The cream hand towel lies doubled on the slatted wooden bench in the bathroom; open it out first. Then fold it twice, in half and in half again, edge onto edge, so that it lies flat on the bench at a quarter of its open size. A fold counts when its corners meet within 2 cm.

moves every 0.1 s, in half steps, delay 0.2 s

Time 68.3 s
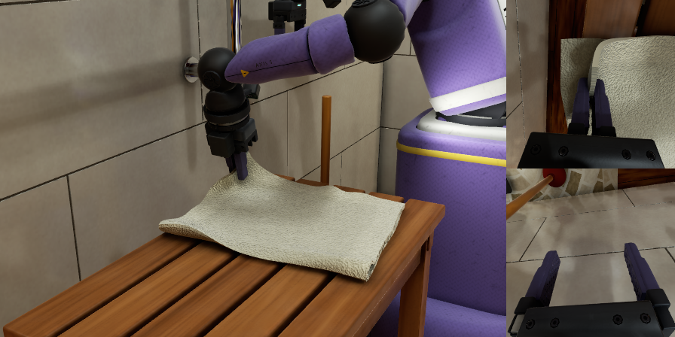C519 R518544556500600500448500414068e551505601 L493582479510595528588505452003e541521450

hold
L502498500500500502500
hold
L504496501500500500540
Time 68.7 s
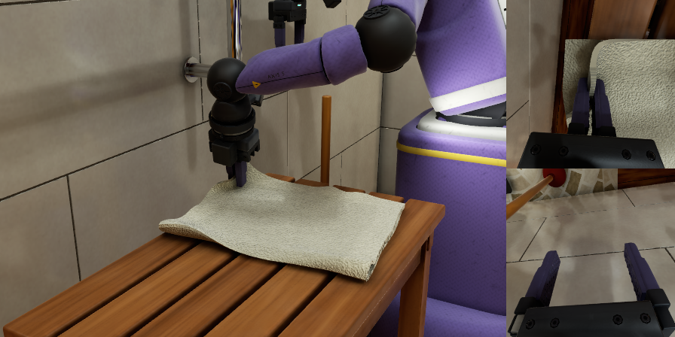C519 R518544556500600500448500414068e551505601 L493584479503595532588513455003e544524450

L504496501500500500540
L502498500502500500540
L502498498502500500540
L502498498500500500530
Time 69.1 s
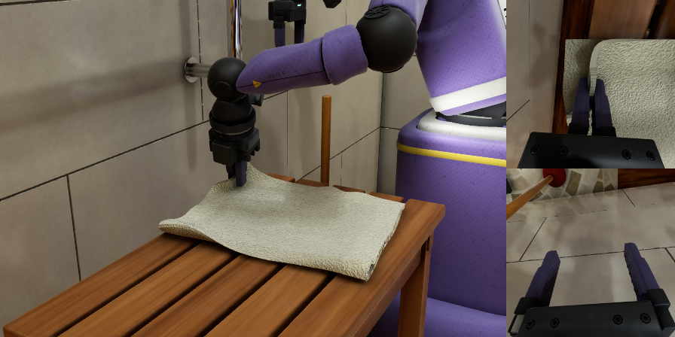C519 R518544556500600500448500414068e551505601 L493584479503595532588513455003e544524449

hold
hold
hold
hold
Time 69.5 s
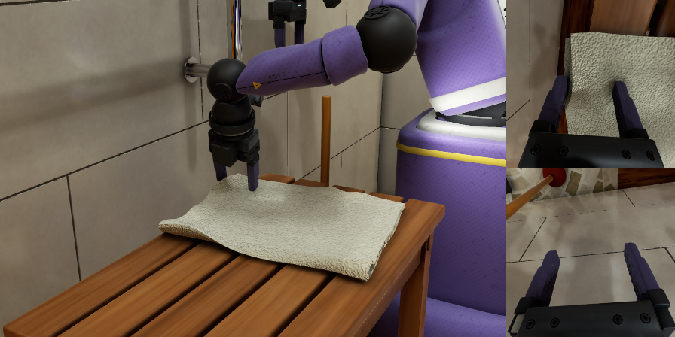C519 R518544556500600500448500414068e551505601 L492584479503594533588513455048e544524450

hold
L504494501
L500482500496500497500
L496470497495502491500
L494466497498502486500
L494464499503502480500
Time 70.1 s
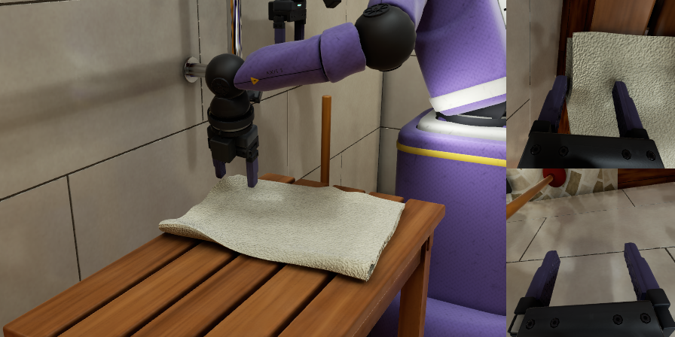C519 R518544556500600500448500414068e551505601 L492582479505595531588511454048e544523449

L496468499509504479500
L498474500513504480500
L500484498508502487500
L502492498503500496500
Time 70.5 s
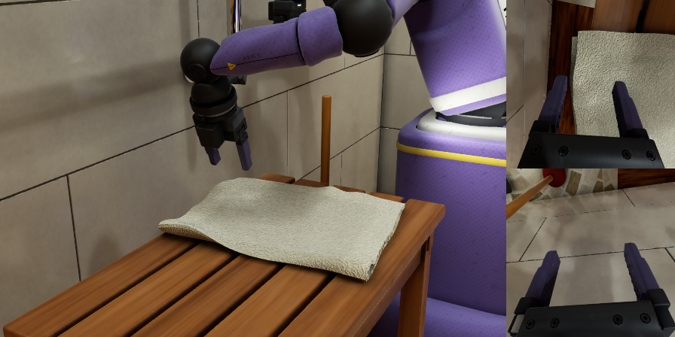C519 R518544556500600500448500414068e551505601 L490576478519592535588500452048e536519451

hold
hold
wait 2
L508496499
hold
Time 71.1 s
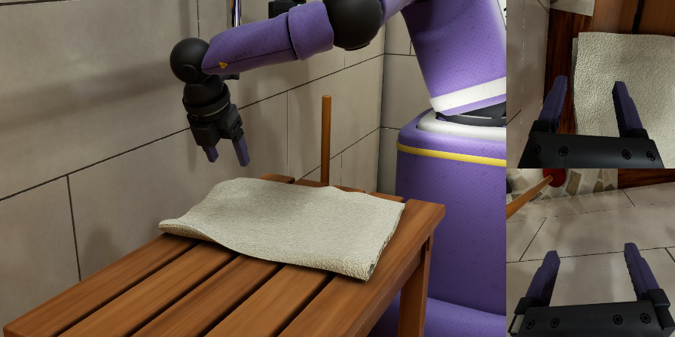C519 R518544556500600500448500414068e551505601 L490575478523590537588498452048e533517452

hold
L506496501
hold
L504496501498500500500
L501500496486498502500
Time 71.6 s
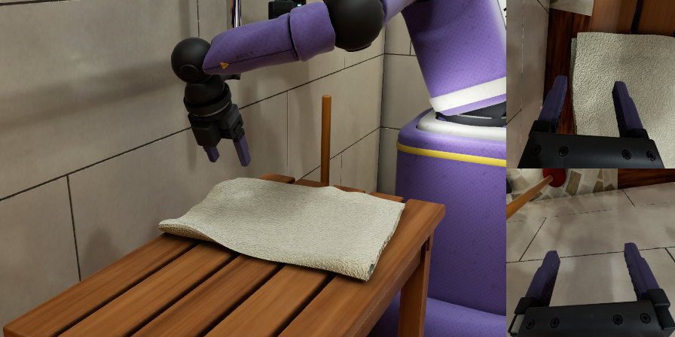C519 R518544556500600500448500414068e551505601 L490575478523590537588498452048e534517452

L498502490471498504500
L496504487463498504500
L496508487463498504500
L496516487465498505500
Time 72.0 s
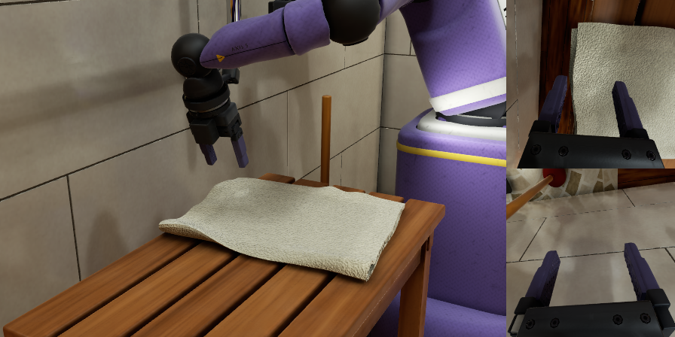C519 R518544556500600500448500414068e551505601 L489576477521595524588492454048e532515452

L496520485465496505500e443422542
Re498502498 L498528488473496504500e444444548
L501536494483498503500e452476551
Re499502496 L504536499491500503500e464496539
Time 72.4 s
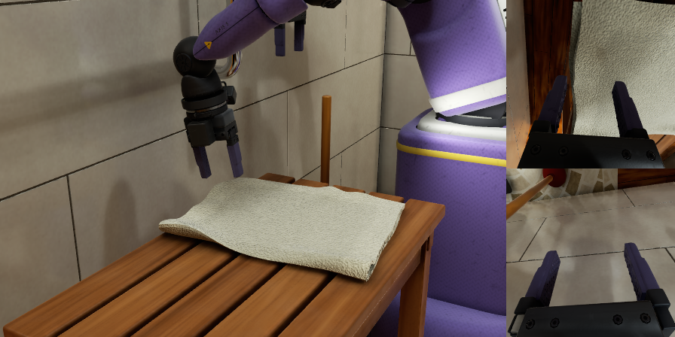C519 R518544556500600500448500414068e551505601 L487580474518598498590483459048e523503457

L504528499
L504514499
hold
L504496501500500500500
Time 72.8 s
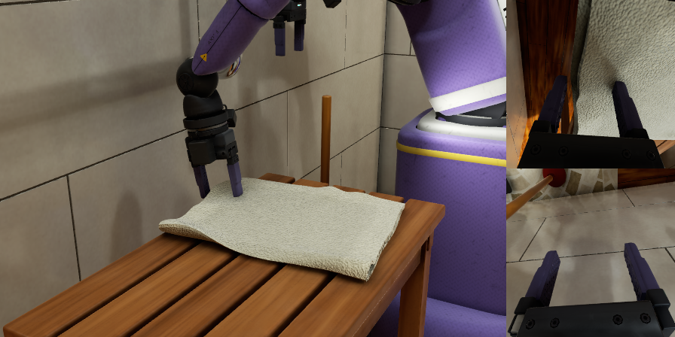C519 R518544556500600500448500414068e551505601 L486588473517598492590481461048e516500464

hold
hold
L504496501500500500460
L504496501500500500460
L504496501500500500460
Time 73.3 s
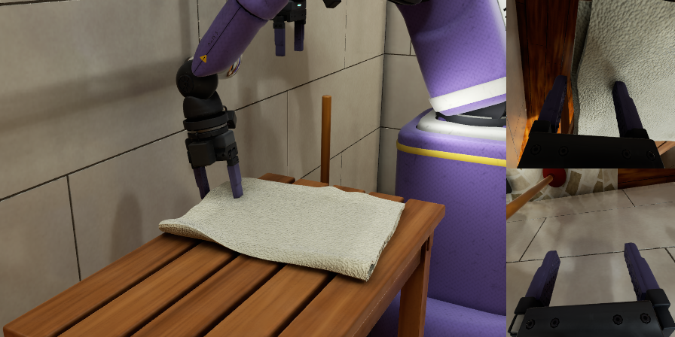C519 R518544556500600500448500414068e551505601 L486588474517598492590481461048e516501465

L504498501502500502490
L504500499502500500490
L504502499500500500495
L506504499500500500494
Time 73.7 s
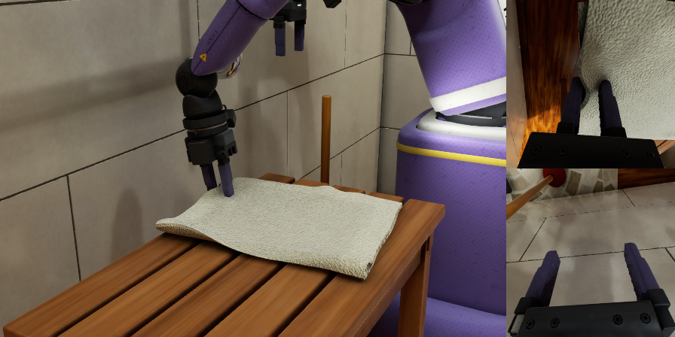C519 R518544556500600500448500414068e551505601 L486588474517598492590481461011e516500465

L506498499500500500490
L504500501500500502494
L504502499500500502493
L506500499500500500493
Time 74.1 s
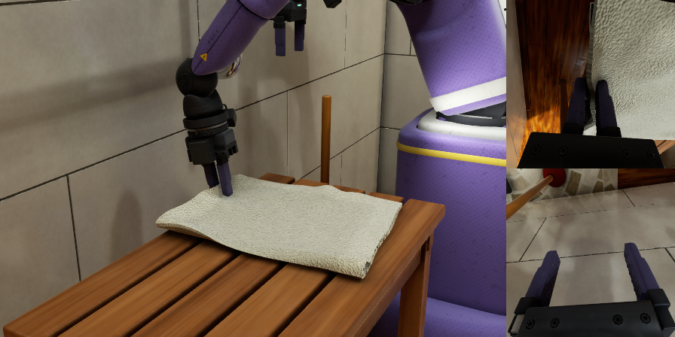C519 R518544556500600500448500414068e551505600 L486588474517598493590481461015e516501465

L504500499500500500495
L504502499500500500495
L504502499502500502495
hold
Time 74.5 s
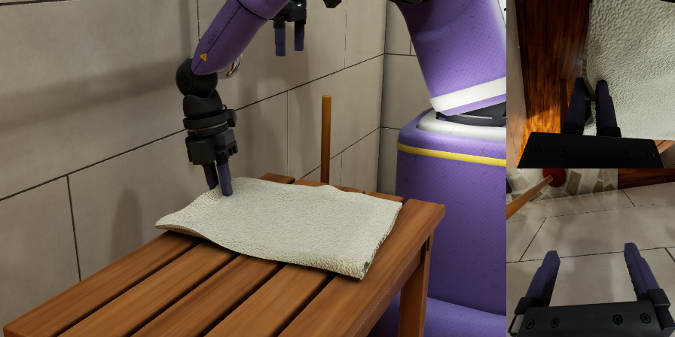C519 R518544556500600500448500414068e551505600 L486588474518598492590481461010e516501465

hold
hold
hold
hold
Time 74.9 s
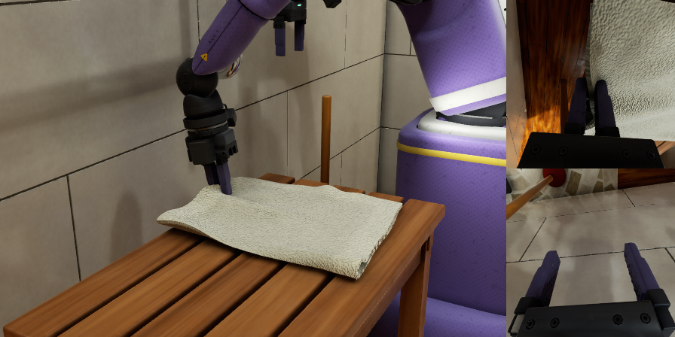C519 R518544556500600500448500414068e551505600 L487588474517598493590481461008e516501464

hold
hold
hold
L507492493501498506500
L515480484504496513500e551522443
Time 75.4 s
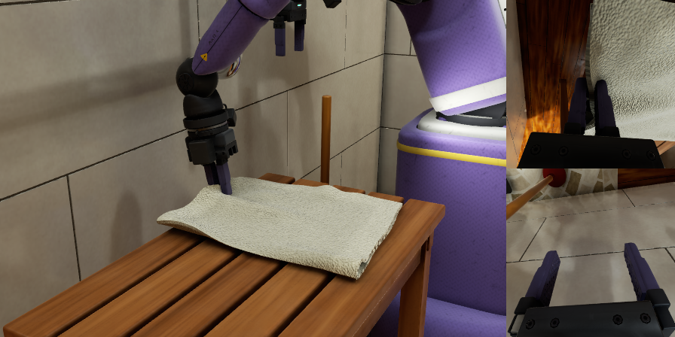C519 R518544556500600500448500414068e551505600 L487588474517598493590481461008e516501464

L519480493508496515500e590578429
L518480503509496520500e604616443
L519474497508492524500e594594468
L521468485508490524500e580552480
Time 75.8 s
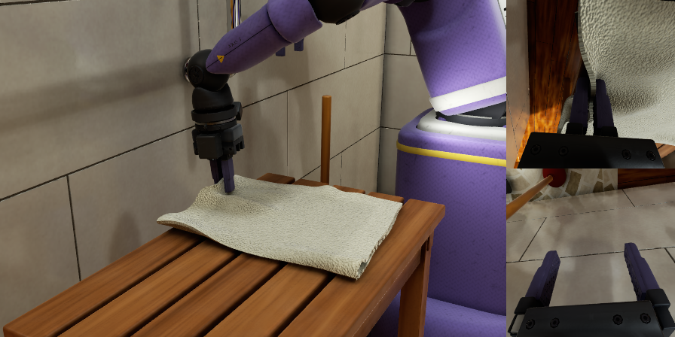C519 R518544556500600500448500414068e551505600 L488585473508600498592492462006e528508454

L518468487509490522490e565532488
L511480492504494515500
L505492497
hold
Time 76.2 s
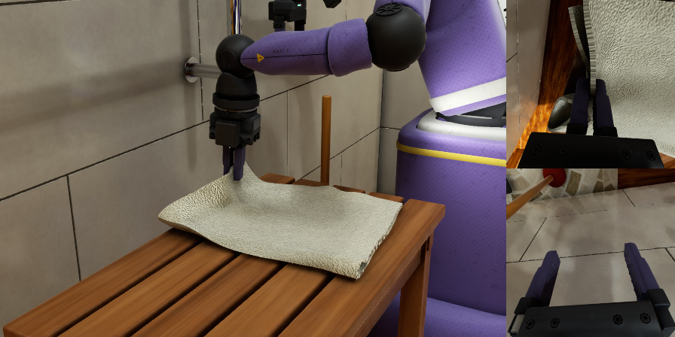C519 R518544556500600500448500414068e551505601 L491579470492600504595509469005e547523448

hold
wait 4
L500498500
hold
hold
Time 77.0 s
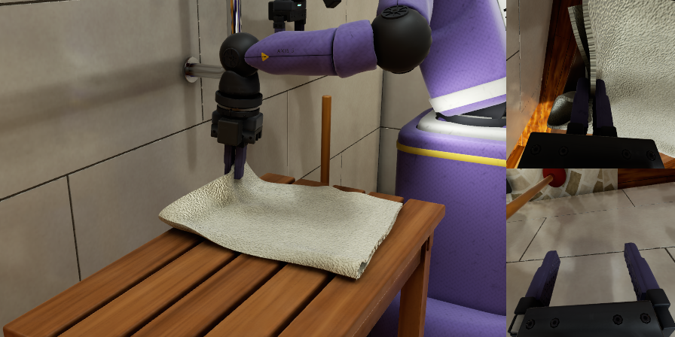C519 R518544556500600500448500414068e551505601 L491578470491600504594510469005e548524448

L502498500
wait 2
L520480487510488514500
L540464474520474527500
L552466464523470532500
L553474462523472532500
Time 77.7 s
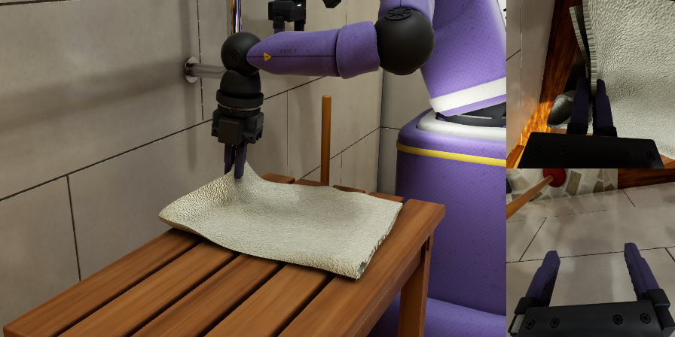C519 R518544556500600500448500414068e551505601 L492577469487599507595514472005e552526448

L553482460526472530500
L557488458526474528500
L561494461521482523500
L562500465515488519500
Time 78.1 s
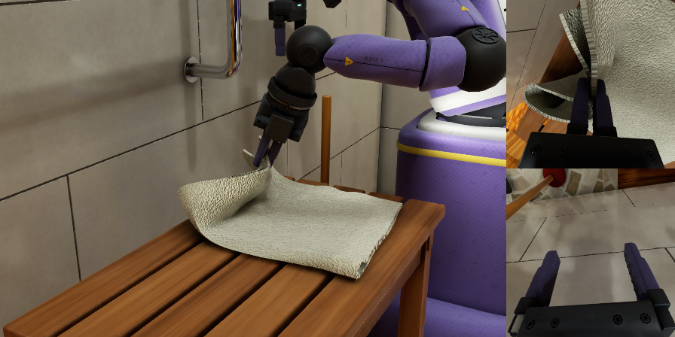C519 R518544556500600500448500414068e551505601 L504571461462590519592539498005e578532453

L564504467510494514500
L567506472506498511500
L570510478502504512500
L570512482496512514500
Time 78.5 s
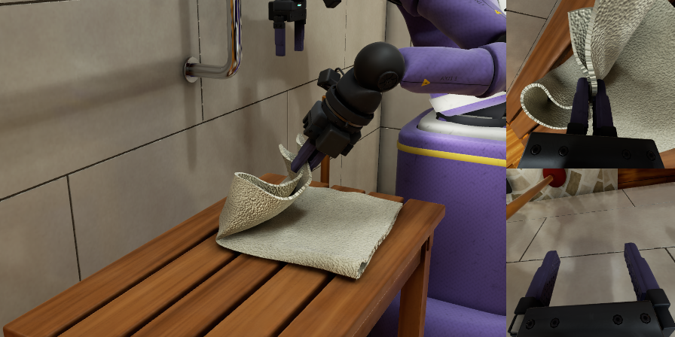C519 R518544556500600500448500414068e551505601 L517571453447581526585552512005e594534463

L567512486484526514500
L563514487474536514500
L550514492467544515500
L535510495467544515500
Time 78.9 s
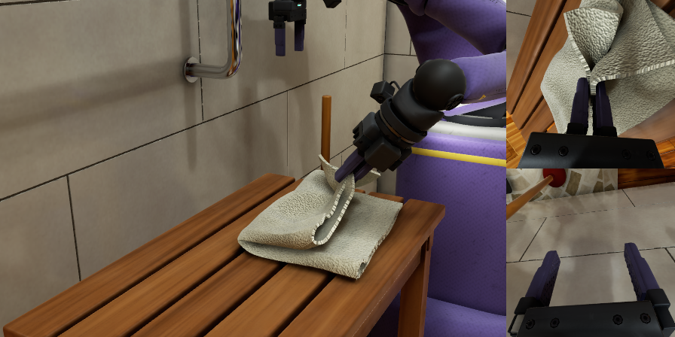C519 R518544556500600500448500414068e551505600 L532573449442576528580560501005e603534471

L518504499478528511500
hold
hold
L502500500500502500500
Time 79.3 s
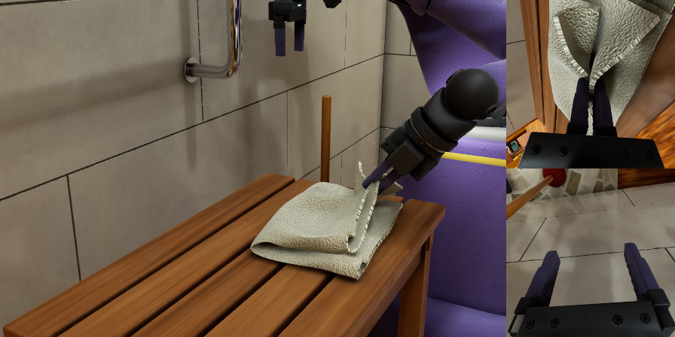C519 R518544556500600500448500414068e551505600 L540576447442576528569565468005e606533475

hold
hold
L500498500
L502500500500500502500
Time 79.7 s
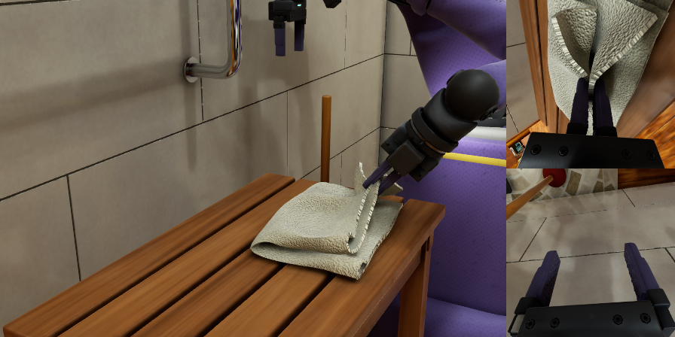C519 R518544556500600500448500414068e551505600 L540576447442576528569565467005e606533475

L505510497503500509500
L509522493507498517500
L511528492511498522500
L511526494509498522500
L507514497506498513500
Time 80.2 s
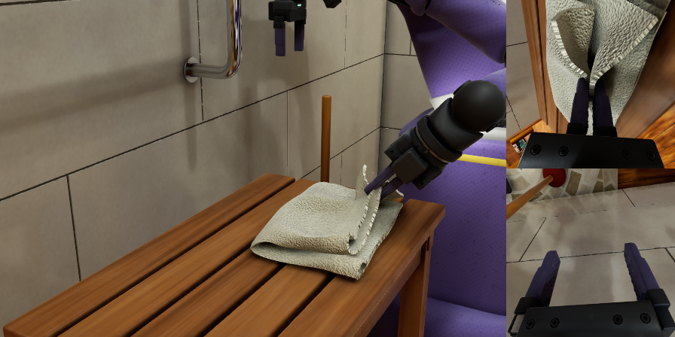C519 R518544556500600500448500414068e551505600 L541579447437571530564570469005e605536476

L504504499
hold
hold
hold
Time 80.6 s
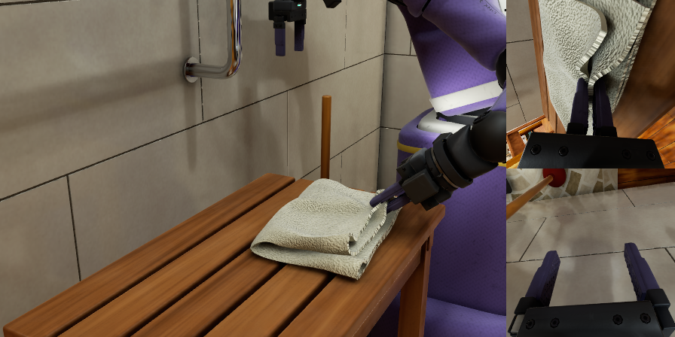C519 R518544556500600500448500414068e551505600 L542582446430563533557577474005e603539477

hold
L500498500500500500519
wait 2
L502500500
hold
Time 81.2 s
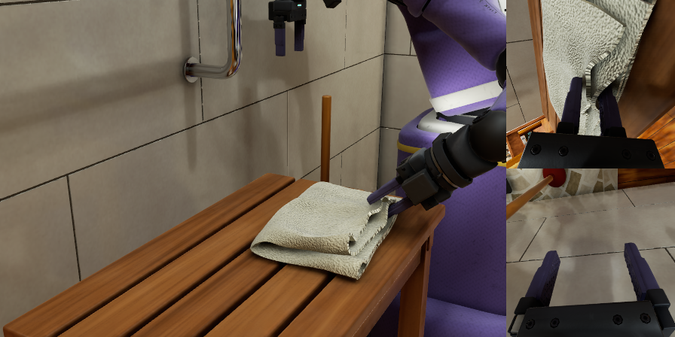C519 R518544556500600500448500414068e551505600 L542582446430564533558577473023e603539477

hold
L504498499
L515490492
L531478485
L535468485499502494500
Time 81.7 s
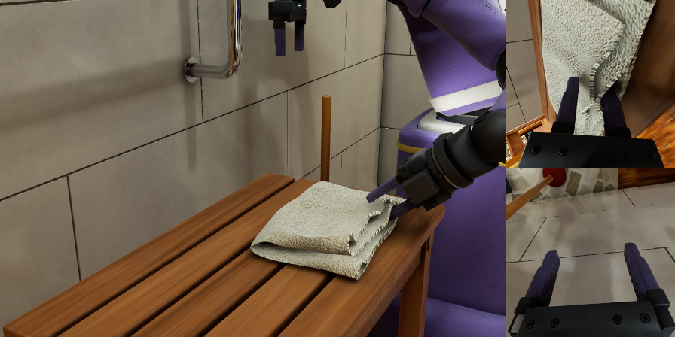C519 R518544556500600500448500414068e551505600 L543582445430563533558577474024e603539477

L530462490498502486500
L522460501497504469500
L517466511495508451500
L511478518495510441500
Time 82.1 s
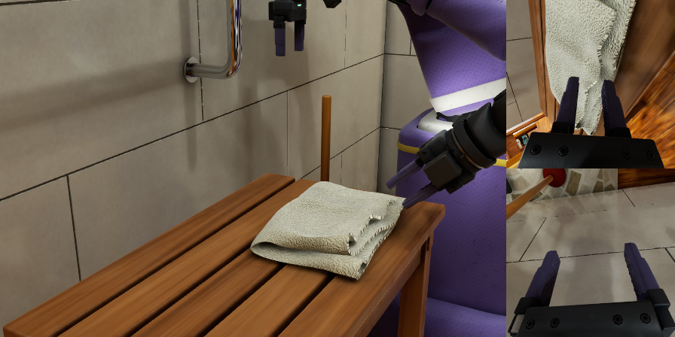C519 R518544556500600500448500414068e551505600 L549575443436570533564572472024e606534476

L509490522495510439500e487458455
L505496531497510439500e471478453
L500498540499510439500e458484447
L492500549501512439500
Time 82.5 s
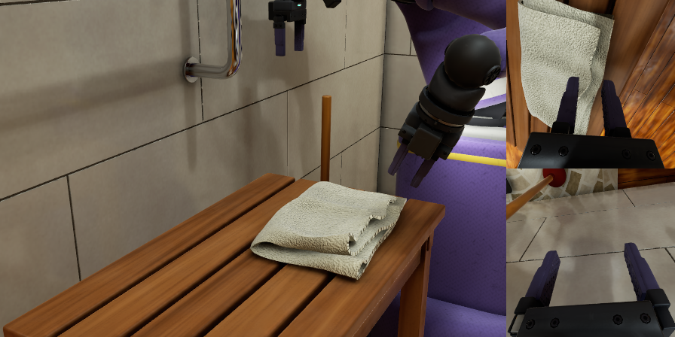C519 R518544556500600500448500414068e551505600 L551571447475591533586536464024e607522468

L488500553505510442500
L493500535504506462500
hold
hold
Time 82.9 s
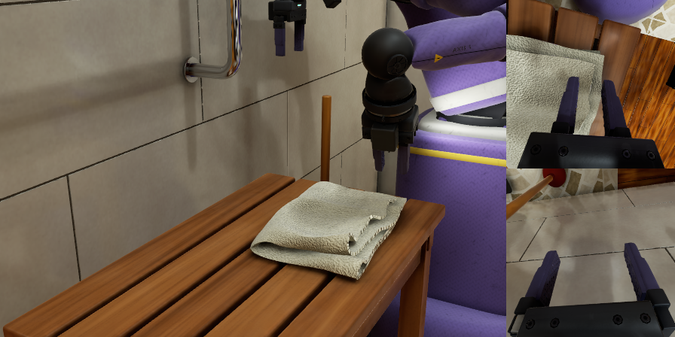C519 R518544556500600500448500414068e551505600 L549572457519592534590497457024e596519456

hold
hold
L500498502500500500500
L495496491497510506520
L485492469493532519500
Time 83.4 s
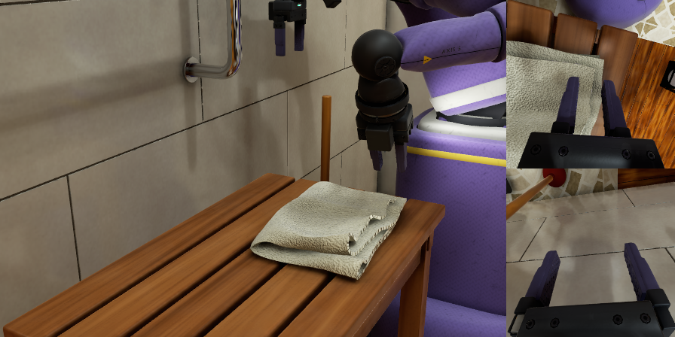C519 R518544556500600500448500414068e551505600 L549572458521591535590495457024e593519454

L477490452489548529500
L474490447488554528500
L472492447486556526500e485506494
L472494445486558522500e483518495
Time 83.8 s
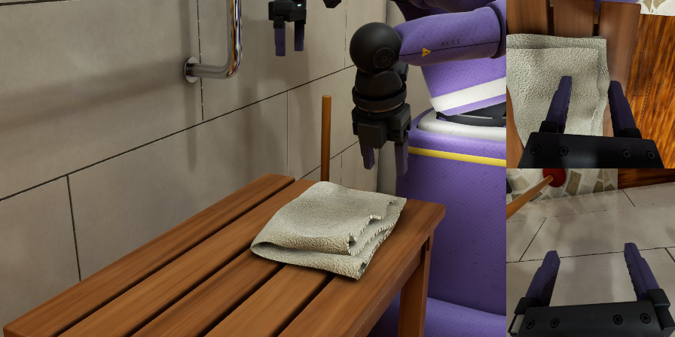C519 R518544556500600500448500414068e551505600 L546570452516595526579503439043e592518453

L472496445487558520500
L470496447485558518500
L470498447484560514500e471510489
L470500447485562508500e466508487
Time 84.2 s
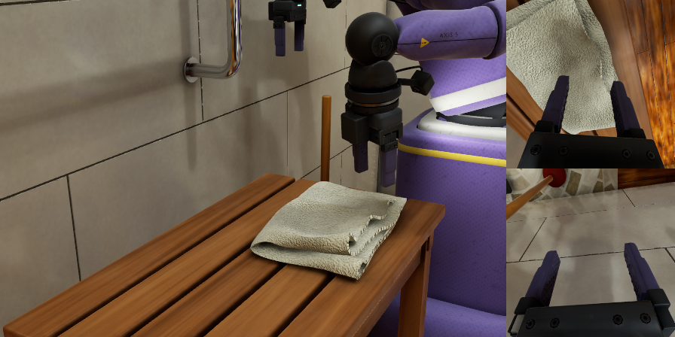C519 R518544556500600500448500414068e551505601 L539569440507599512545508411044e589519452

L470502447484560502500e462494482
L470504447482560497500e458498483
L469504449483560493500e455506487
L469506449481560489500e452500486
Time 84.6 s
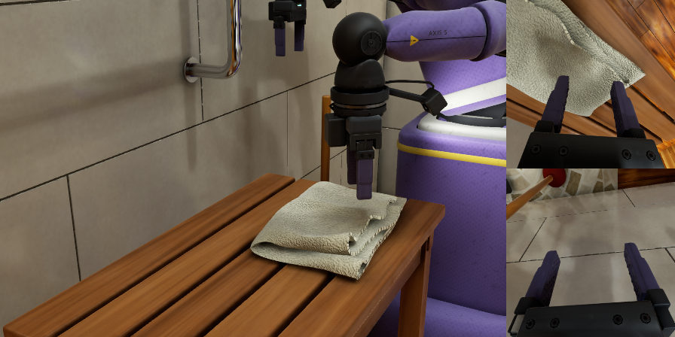C519 R518544556500600500448500414068e551506601 L532569428504600499501499400044e583519449

L476504458486548488500
L489502478493524493500
hold
L502498500
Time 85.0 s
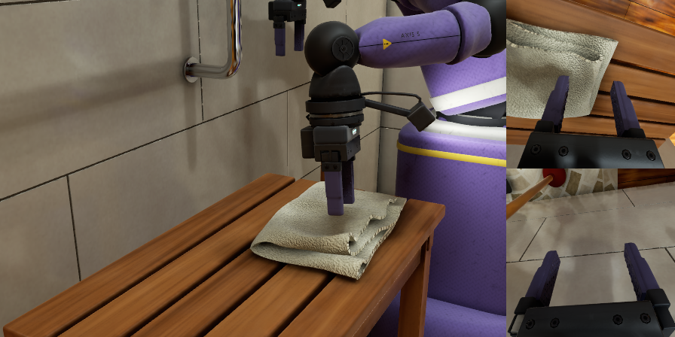C519 R518544556500600500448500414068e551505601 L526571418508599485459490409044e574519446

hold
L502500500506502499494
L502500500519504497500
L502502500527506496500
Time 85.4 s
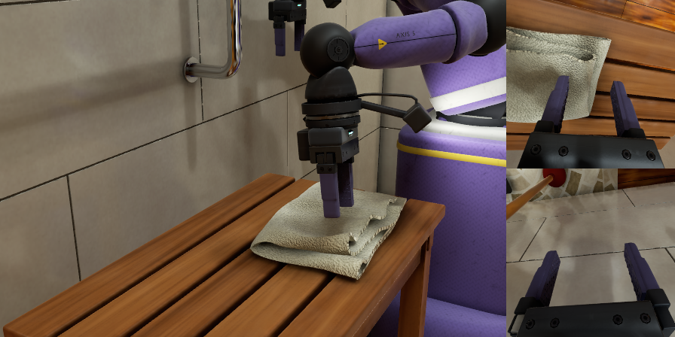C519 R518544556500600500448500414068e551505601 L525571417508598484457489410044e573518446

L502506500529506496500
L502510500531506497500
L502514502531506497500
L502520502527506496500
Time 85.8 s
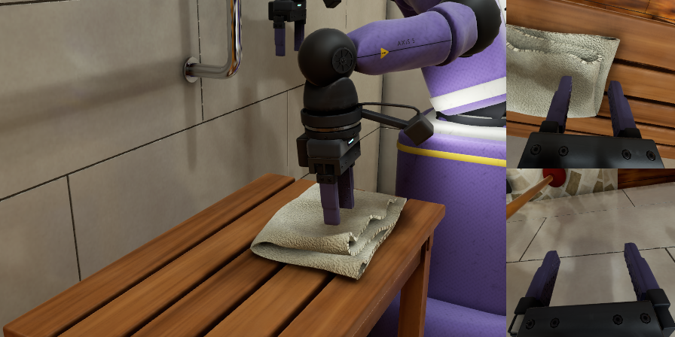C519 R518544556500600500448500414068e551505601 L525572417511599504453509412038e568519445

L504528501518504499500
L504530503510502500500
L503528505
L503520505
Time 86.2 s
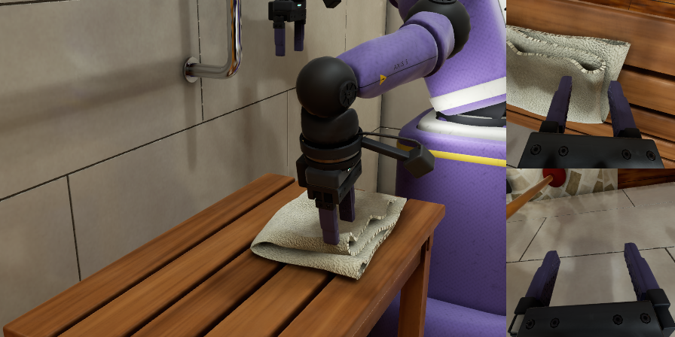C519 R518544556500600500448500414068e551505601 L526578417513597522450525417038e559520445

L504508503
hold
hold
L502498500500500500462
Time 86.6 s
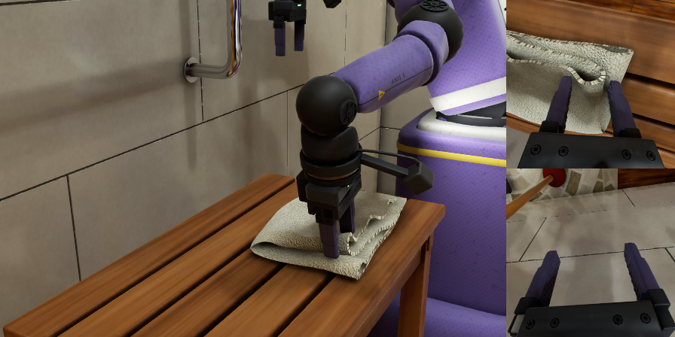C519 R518544556500600500448500414068e551505601 L526582417513597522450526417038e557522446

hold
L502498502
hold
hold
hold
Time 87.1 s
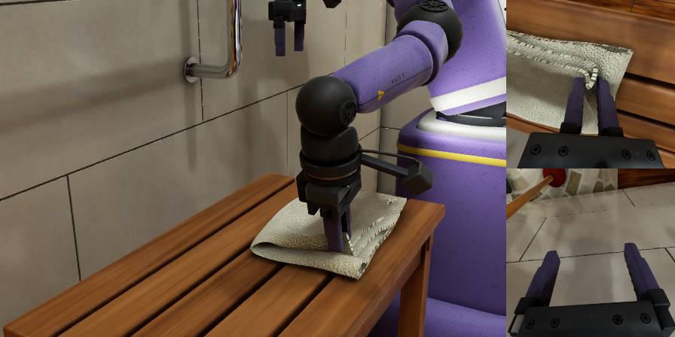C519 R518544556500600500448500414068e551505601 L526582417514597522450526417007e557522446

hold
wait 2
L504478503498500502500
L508460501
L515464494498498502500
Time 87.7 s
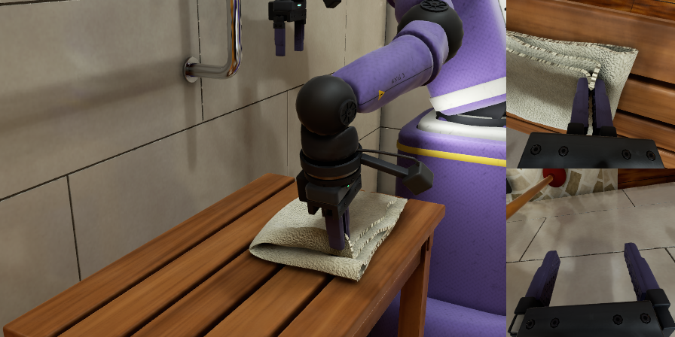C519 R518544556500600500448500414068e551505601 L526581418513597522450526417004e557522446

L520480489498496500500
L519502485500494498500
L515518484500494498500
L506526489498496500500
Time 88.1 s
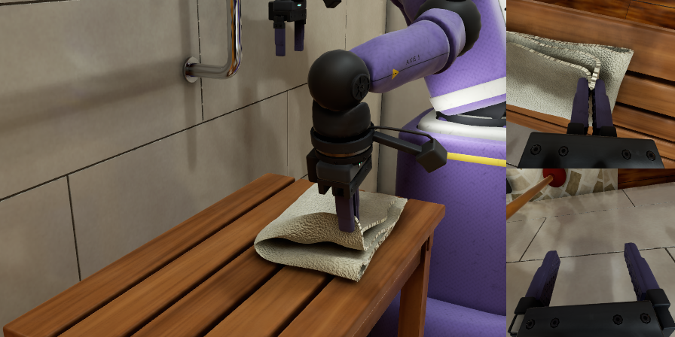C519 R518544556500600500448500414068e551505601 L529576416512597520451524416004e562520445

L503526494
L503516496500498500500
hold
hold
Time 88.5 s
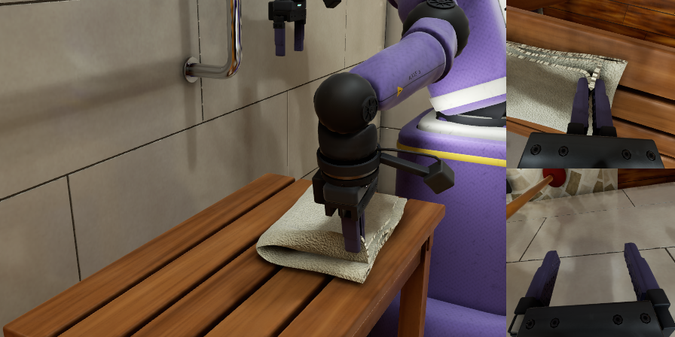C519 R518544556500600500448500414068e551505601 L530581413512597520453524415004e559522446

hold
hold
L502498502500500500528
hold
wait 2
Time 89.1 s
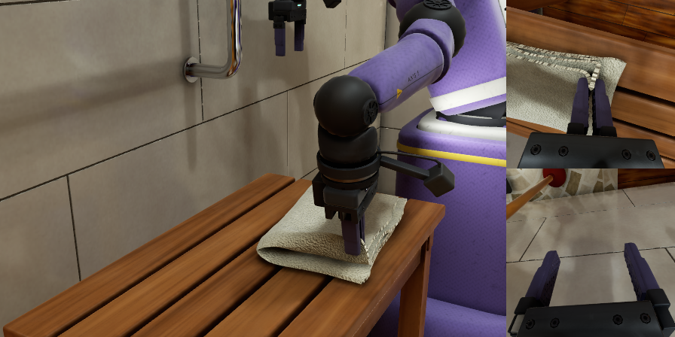C519 R518544556500600500448500414068e551505601 L530582413512597520454524415004e558522446

hold
hold
L500496498495500503500
L496494489487500508500
